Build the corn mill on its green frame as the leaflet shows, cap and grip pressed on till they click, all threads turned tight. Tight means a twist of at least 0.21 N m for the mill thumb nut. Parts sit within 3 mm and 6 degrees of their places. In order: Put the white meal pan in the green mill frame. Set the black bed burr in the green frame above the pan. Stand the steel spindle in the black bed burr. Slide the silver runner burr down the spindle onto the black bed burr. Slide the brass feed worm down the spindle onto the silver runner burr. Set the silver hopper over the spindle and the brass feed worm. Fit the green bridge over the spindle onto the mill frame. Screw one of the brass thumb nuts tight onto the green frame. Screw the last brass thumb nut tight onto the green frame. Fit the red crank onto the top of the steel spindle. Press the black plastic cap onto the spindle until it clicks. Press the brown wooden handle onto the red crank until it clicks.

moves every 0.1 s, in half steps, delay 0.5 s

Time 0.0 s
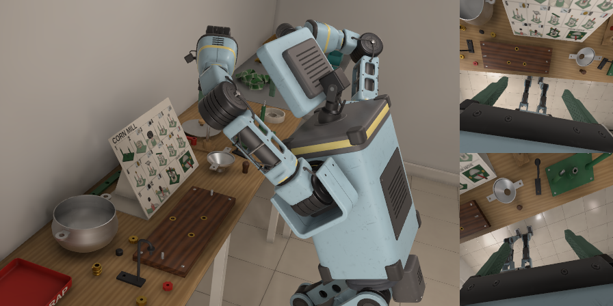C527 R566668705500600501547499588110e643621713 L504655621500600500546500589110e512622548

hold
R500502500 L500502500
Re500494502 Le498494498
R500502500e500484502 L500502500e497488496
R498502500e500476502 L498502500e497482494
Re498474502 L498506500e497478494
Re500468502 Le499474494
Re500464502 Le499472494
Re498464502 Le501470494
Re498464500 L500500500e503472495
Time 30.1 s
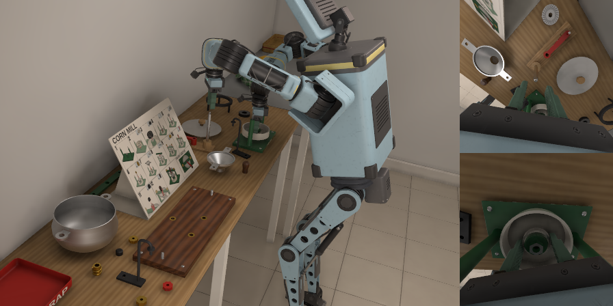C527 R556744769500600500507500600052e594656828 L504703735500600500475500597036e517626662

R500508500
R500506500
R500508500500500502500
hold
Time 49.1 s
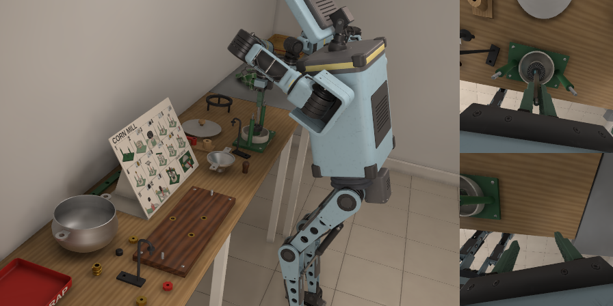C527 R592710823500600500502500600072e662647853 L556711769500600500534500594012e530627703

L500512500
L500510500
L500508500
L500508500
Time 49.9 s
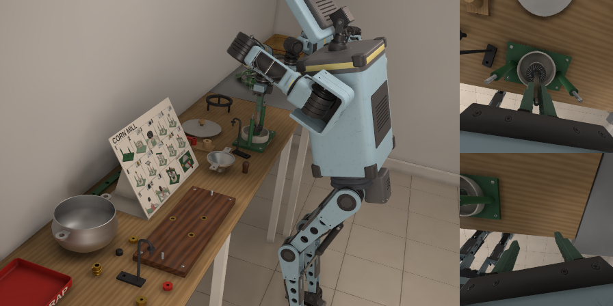C527 R592710823500600500502500600072e662647853 L556716769500600500534500594012e529630704

hold
hold
hold
hold
hold
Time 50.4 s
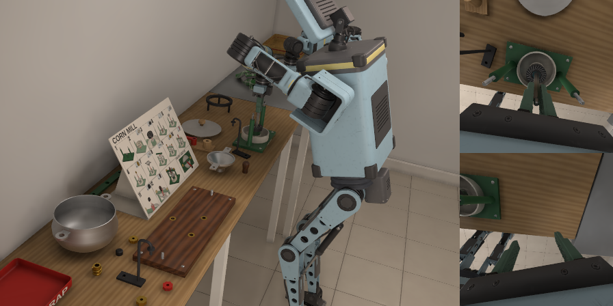C527 R592710823500600500502500600072e662647853 L556717769500600500534500594012e529631704

R500500500500500500505 L500500500500500500514
hold
hold
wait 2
R487504494500508498500 L500494500
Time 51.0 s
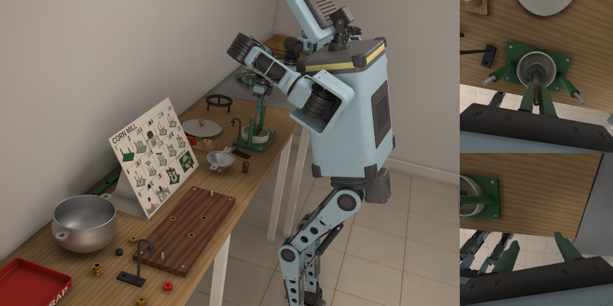C527 R592710823500600500502500600072e662647853 L556717769500600500534500594012e529631704

R467508487499518496500 L500484500
R446514479499532494500 L500474500
R430518469499546492500 L498468500
R423520466498556488500 L498458500
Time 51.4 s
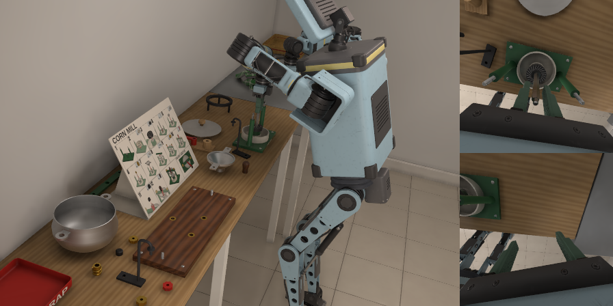C527 R592710823500600500502500600077e662647853 L556717769500600500534500594026e529631704

R423520464496562489500e397492481 L500446498
R425520464494566489500e409496477 L492446479
R427518466494568491500 L480452453
R427516466492566491500 L468466430
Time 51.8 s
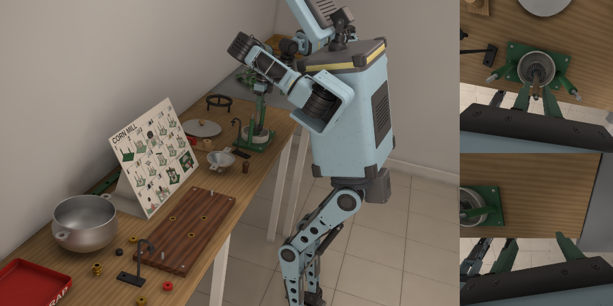C527 R587711821502600500512500599077e653645853 L557715769500600500534500594026e529629704

R427520466490566491500 L463484413500500498500e469484412
R425518466489566496500 L458494408e472486405
R423518464489566496500 L458496406e475494403
R423516466489562498500 L460496407e481496402
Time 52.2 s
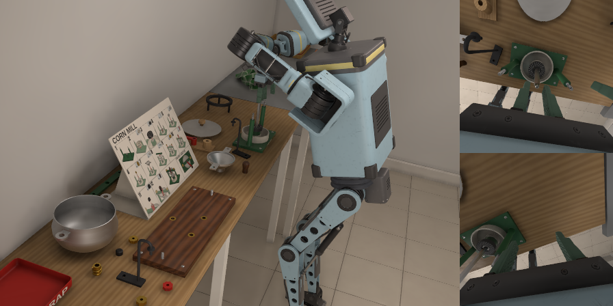C527 R569717813510599493557499582077e631644849 L556704767500600500534500594026e529624700

R425520466489556498500 L459500405e485504399
R430514471490548502500 L460496411e491506400
R443516475492538501500 L466500419e496508407
R452508482494526501500 L470496430
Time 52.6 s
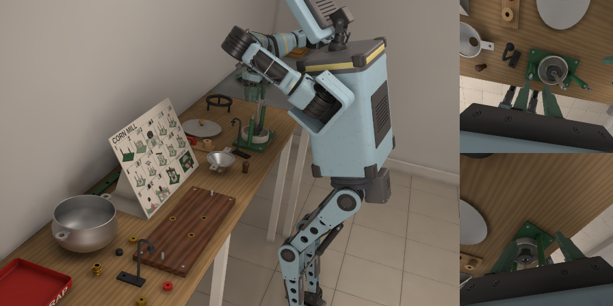C527 R553721806510598481590499544077e617648844 L548699750500600500534500594026e523619681

R465508486496518501500 L474498442
R480508491 L478502453
R491502497500504502500 L484500464
L491498481
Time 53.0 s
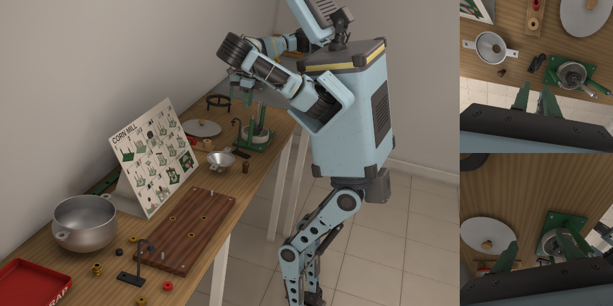C527 R537725799502596471600499503077e607652838 L539698730500600500534499594026e519620659

L497498492
R500500502
hold
hold
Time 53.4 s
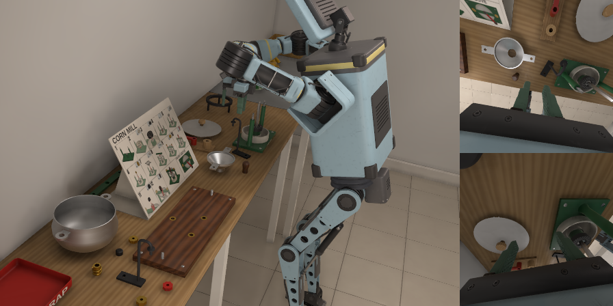C527 R529726796497595468599499488077e602654835 L533698716500600500534500594026e520622643

hold
B500502501
B502506503
B503512505
